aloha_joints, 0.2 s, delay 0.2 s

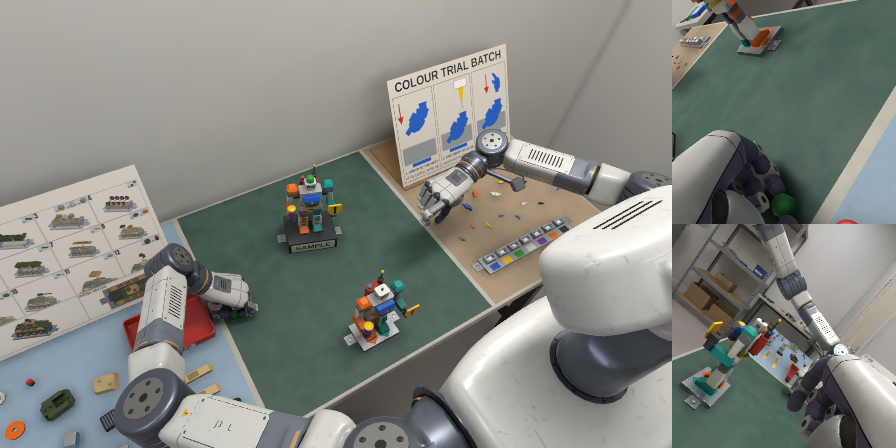R joints 55 60 -66 90 141 -71 -90, 466 -199 151, -9 49 -87, -16 85 50, 21, tips 17 22 106, 17 73 107, 6 44 74, -10 40 66, -21 39 59. L joints 58 40 -73 61 108 -82 -104, 543 261 -4, 0 0 -100, 42 91 0, 8, tips 17 -30 106, 18 -63 108, 6 -44 74, -10 -40 66, -21 -39 59. Torso joints 715. Base. Camera 40 340 960, 51 -34 -79, -50 -87 5
[1.020, 0.705, -1.267, 1.056, 1.891, -1.431, -1.811, 0.09, 0.017, -0.030, 0.106, 0.018, -0.063, 0.108, 0.006, -0.044, 0.074, -0.010, -0.040, 0.066, -0.021, -0.039, 0.059, 0.954, 1.050, -1.158, 1.577, 2.466, -1.244, -1.578, 0.22, 0.017, 0.022, 0.106, 0.017, 0.073, 0.107, 0.006, 0.044, 0.074, -0.010, 0.040, 0.066, -0.021, 0.039, 0.059, 0.715, 0.000, 0.000, 0.000]

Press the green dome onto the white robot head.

[1.019, 0.705, -1.267, 1.055, 1.891, -1.431, -1.811, 0.00, 0.018, -0.035, 0.104, 0.019, -0.056, 0.105, 0.006, -0.044, 0.072, -0.010, -0.041, 0.064, -0.021, -0.039, 0.057, 0.954, 1.050, -1.158, 1.577, 2.465, -1.244, -1.577, 0.22, 0.017, 0.022, 0.106, 0.017, 0.073, 0.107, 0.007, 0.043, 0.074, -0.010, 0.040, 0.065, -0.021, 0.039, 0.059, 0.715, 0.000, 0.000, 0.000]
